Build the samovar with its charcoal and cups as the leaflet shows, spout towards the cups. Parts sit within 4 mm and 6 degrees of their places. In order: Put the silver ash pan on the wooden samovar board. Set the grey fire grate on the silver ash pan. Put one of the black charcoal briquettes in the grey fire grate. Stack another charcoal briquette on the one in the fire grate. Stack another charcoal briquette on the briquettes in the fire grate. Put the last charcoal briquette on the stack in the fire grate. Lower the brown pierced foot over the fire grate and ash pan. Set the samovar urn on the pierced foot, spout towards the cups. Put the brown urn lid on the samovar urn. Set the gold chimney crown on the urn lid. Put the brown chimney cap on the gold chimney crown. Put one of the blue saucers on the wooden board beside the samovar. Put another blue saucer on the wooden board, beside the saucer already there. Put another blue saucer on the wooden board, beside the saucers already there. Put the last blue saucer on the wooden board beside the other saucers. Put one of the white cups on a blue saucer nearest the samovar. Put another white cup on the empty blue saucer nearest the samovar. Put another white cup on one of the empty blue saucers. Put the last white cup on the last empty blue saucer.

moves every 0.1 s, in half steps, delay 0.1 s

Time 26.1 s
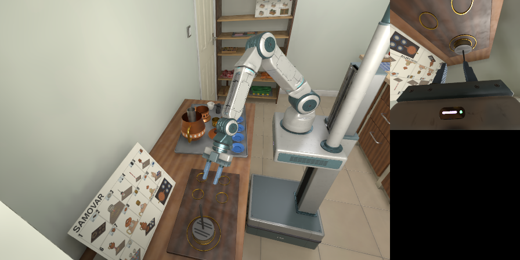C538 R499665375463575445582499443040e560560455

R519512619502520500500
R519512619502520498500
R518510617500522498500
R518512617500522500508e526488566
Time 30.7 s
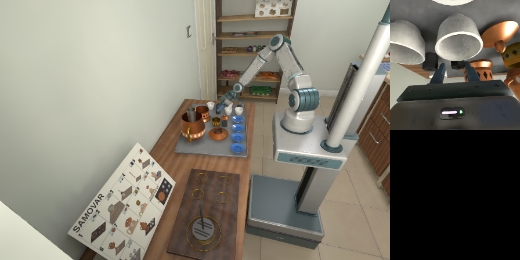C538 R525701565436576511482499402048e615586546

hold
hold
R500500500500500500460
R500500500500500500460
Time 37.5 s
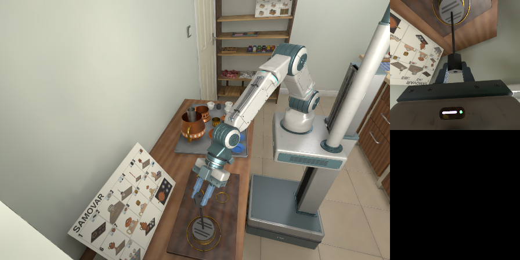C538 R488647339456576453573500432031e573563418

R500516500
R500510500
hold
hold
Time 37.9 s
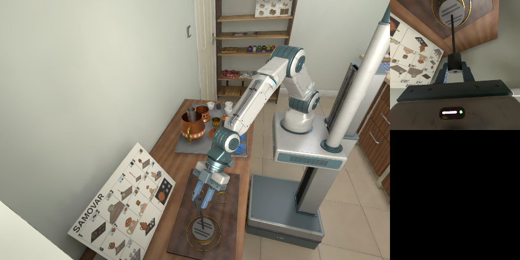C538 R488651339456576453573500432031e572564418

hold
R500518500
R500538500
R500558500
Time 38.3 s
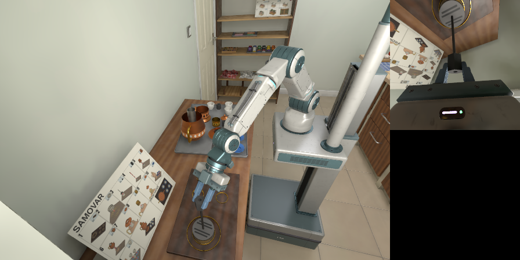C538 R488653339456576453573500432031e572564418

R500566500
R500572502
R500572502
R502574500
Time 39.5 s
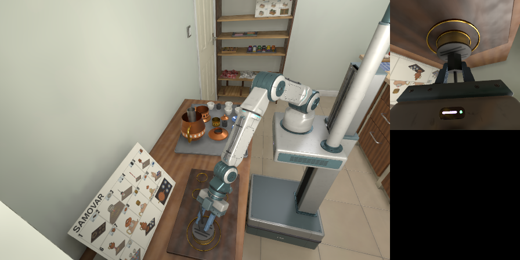C538 R488690339456576453573500432031e558583412

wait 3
R500500500
hold
hold
R500500500500500500517
hold
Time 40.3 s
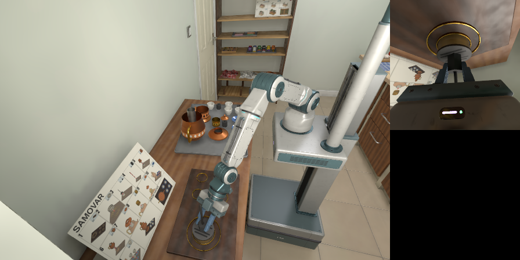C538 R488691339456576453573500432031e557584412

hold
hold
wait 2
R511482512
R520464528
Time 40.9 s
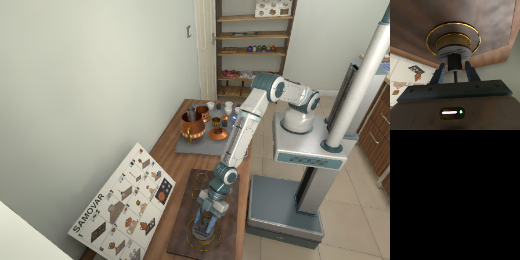C538 R488691339456576453573500432048e557584412

R523454559500504500500
R520462584500508500500
R512478604500512500500
R503492612500514500500
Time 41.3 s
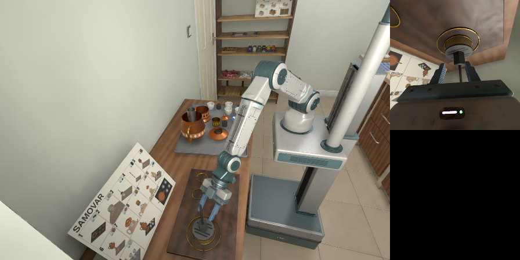C538 R492684349454576454571500430048e560574420

R498500615500514500500
R498502615500516500500
R500502616498516500500
R504500616498516500500e492480577
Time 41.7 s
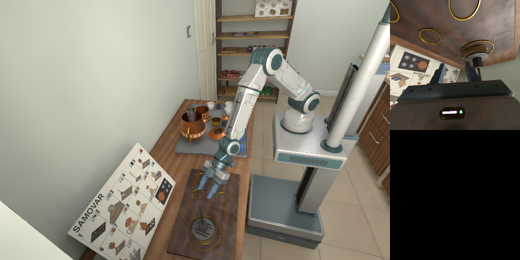C538 R492683373450576459563500423048e559567434

R506500615500514500500
R508500615500514500500
R511500612500514500500
R516502613500514500500
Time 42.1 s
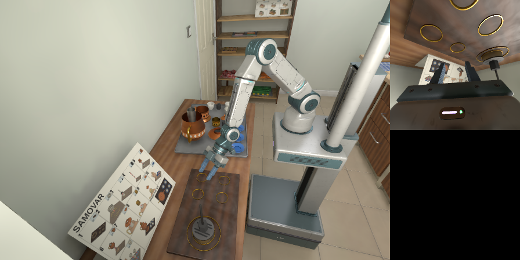C538 R494682397445575464555500416048e558562449

R520502612498514500500
R522500614498514502500
R524500614500514502500
R525500611500514500500
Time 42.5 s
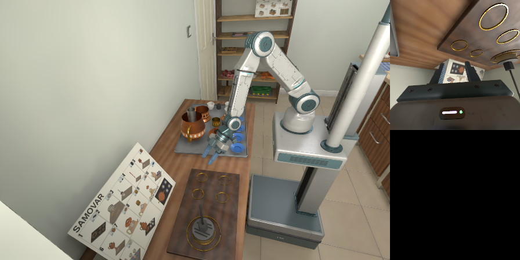C538 R497683420441574469546499411048e560559464

R525502611500514500500
R526502613500514500500
R528500613500512500500
R526500613500512502500
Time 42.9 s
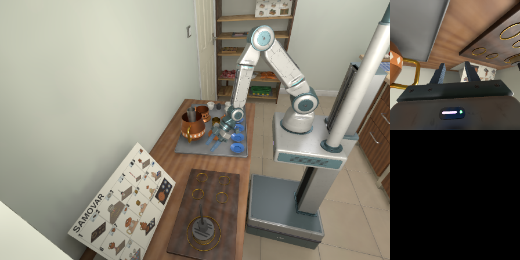C538 R503683444438574475537499407048e565557477

R526500613500514502500
R527502611500514500500
R527500611500514500500
R528502613500514500500
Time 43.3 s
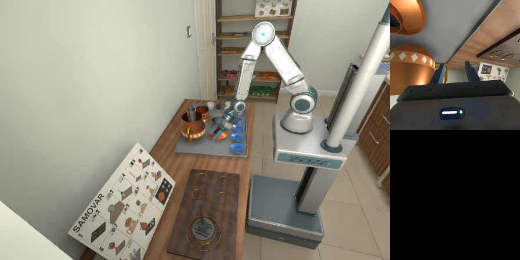C538 R508683467435574481528499404048e571556490

R526500613500514502500
R526500613500512502500
R528500613500512500500
R528502613500514500500
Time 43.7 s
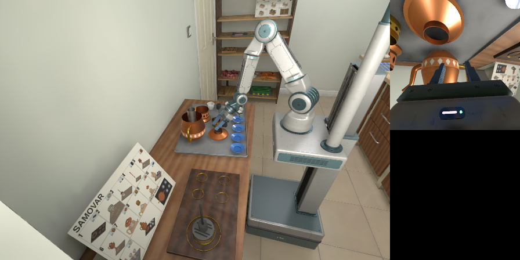C538 R513683490433573487519500402048e580556503

R527500611500514500500e553510558
R527500611500514502500e557512558
R526500613500514502500e556514554
R528502613500514500500e555516548
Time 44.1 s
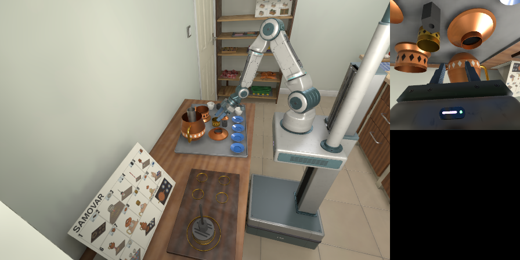C538 R519683514432573493509500400048e591558515

R526500613500512500500e555516546
R528500613500512502500
R528500613500514502500
R527500611500514502500
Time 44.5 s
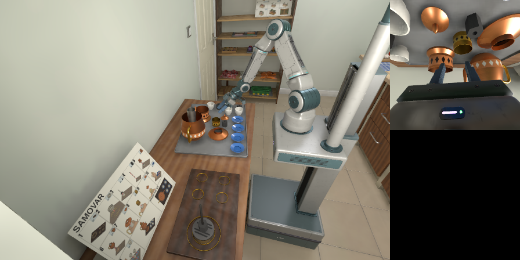C538 R525683537431572499500500400048e602561525

R527498611500514500500
R528500613500514500500
R528500613500514502500
R527502607500512502500
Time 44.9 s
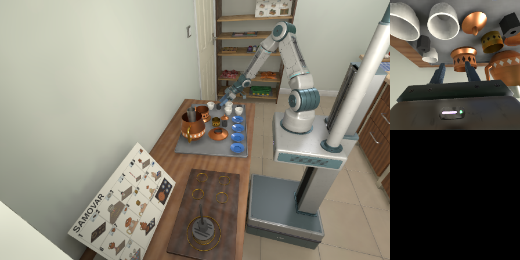C538 R530683560431572506490499400048e613567533

R516514587500510500500
R503526563500508500500
R492534532
R491528514
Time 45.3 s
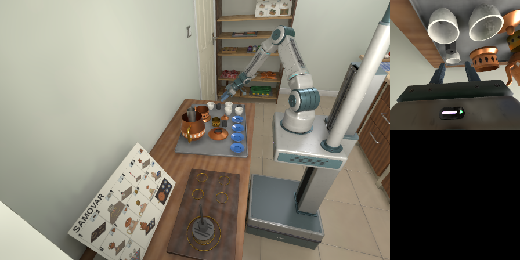C538 R533686579431572511483499401048e613573538

R492516502
hold
R500500500
hold
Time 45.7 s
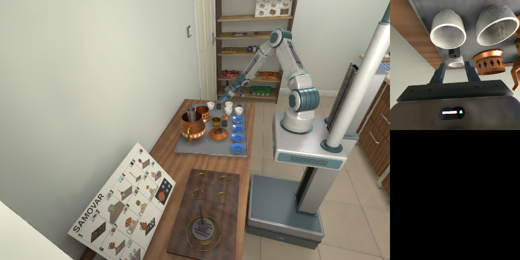C538 R532690580431571511483499402048e612576541

hold
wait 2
R492518502
R484536501
R478550503e500548531
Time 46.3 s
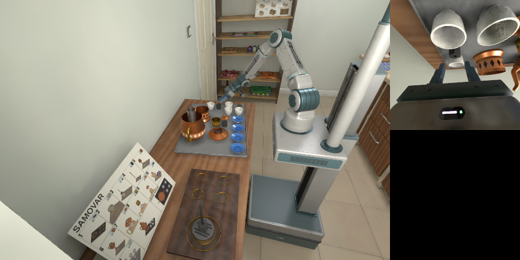C538 R532691581431571512482499402048e612577541

R480548502e500548529
R486540503e496540521
R488528502e492526512
R494514501e495516507
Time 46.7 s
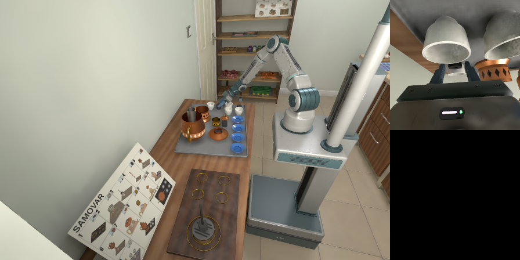C538 R528701581431571511483499402048e611587547

R498506500e498504502
hold
R500500500500500500460
R500498500500500500460
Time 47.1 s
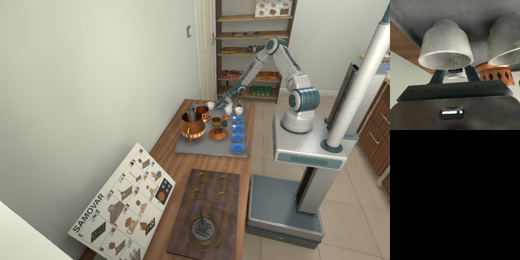C538 R527703581431571512482499402048e610588547

R500498500502500500460
hold
hold
hold
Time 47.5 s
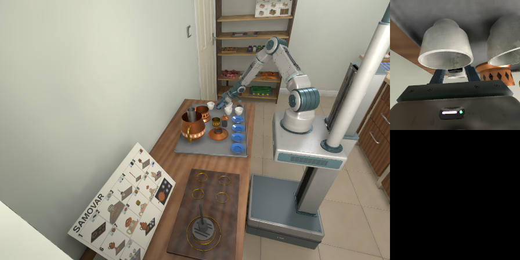C538 R527703581431571512482500402047e611588547

R500500500498500502466
hold
R500500500500500500500
hold
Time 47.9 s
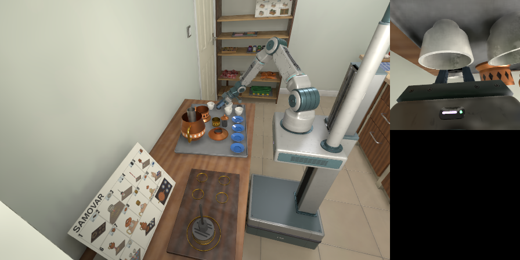C538 R527703581430571512482499402031e611589548

hold
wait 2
R500476498
R498450490
R493438458500496500500
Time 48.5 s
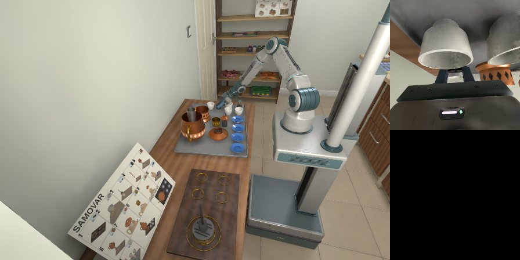C538 R527701581431571512482499402031e611587547

R486442425500492500500
R481456402500488500500
R481466390500486500500
R479474382500486500500
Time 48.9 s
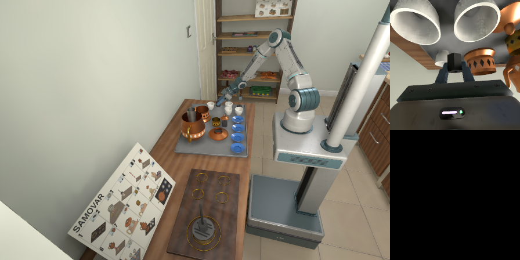C538 R525690568430571509487500401031e610575539

R480474384500486500500
R480474384500486500500
R480474386498486500500
R480474384498486500500
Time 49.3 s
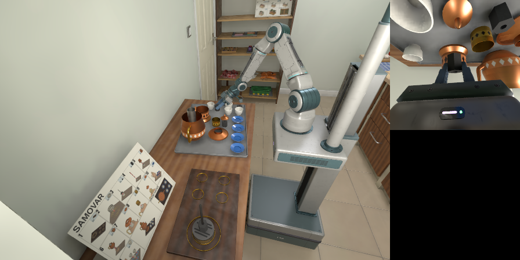C538 R521684544430571502497500400031e603565529

R480474384500484500500
R480474384500484500500
R480474386500486500500
R480474386500486500500
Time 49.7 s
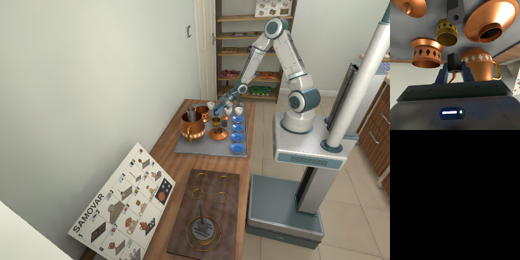C538 R517678520430571495507500400031e596557517

R480472384500486500500
R480472384500486500500
R482472385500486500500
R482474385498486500500
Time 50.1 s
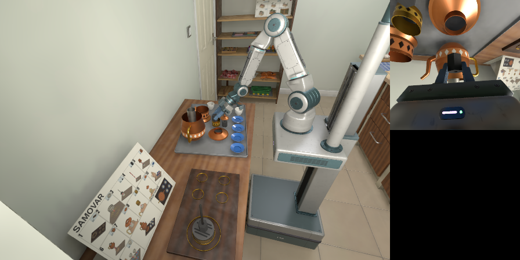C538 R513673496431571488517500401031e590551503

R482474385498486500500
R480474386500486500500
R480472386500486500500
R480472386500486500500
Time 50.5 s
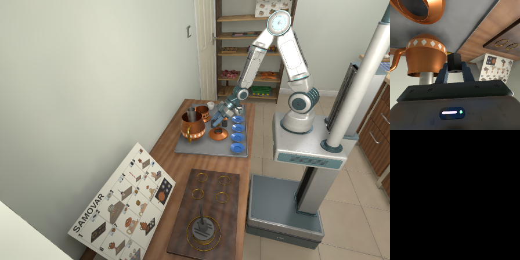C538 R509667472432571481526500404031e587547490

R482472385500486500500
R482474385500486500500
R482474385498486500500
R482472385498486500500
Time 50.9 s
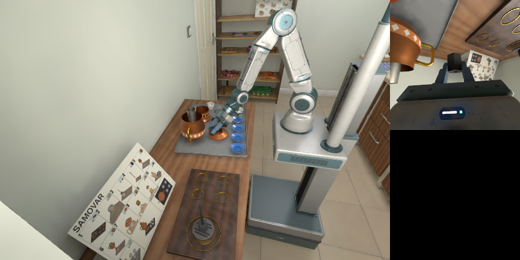C538 R505662448435571475536500407031e586544478

R482472385500486500500
R482472383500486500500
R482472385500486500500
R482472387500486500500
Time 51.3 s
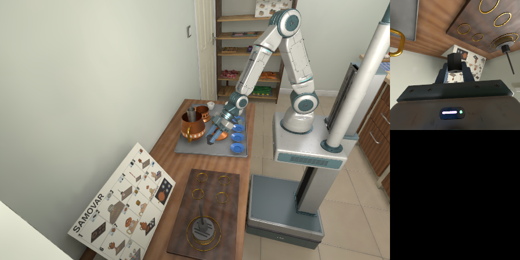C538 R501656424437571468545500411031e585543467

R482472387500486500500
R482474385500486500500
R482474385500486500500
R482472385498488500500
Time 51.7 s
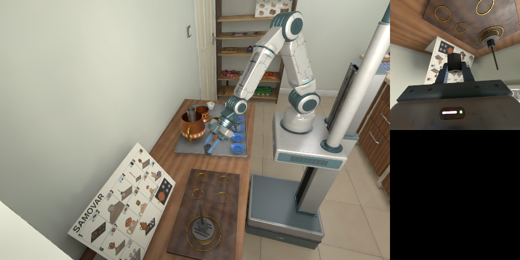C538 R498651401441572462554500416031e583544456

R482472387498488502500
R482472387500486502500
R482472387500486500500
R482472387500486500500
